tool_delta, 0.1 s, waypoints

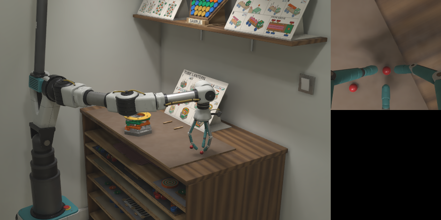R 175 820 1884, -1 100 0, -41 0 -91, 34, tips 0 -24 200, 20 12 200, -20 12 200. Base. Camera 863, 0 32 95, 100 0 0

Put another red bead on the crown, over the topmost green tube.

R502500503500502500499t500501500i500500500m500501500 B500500500
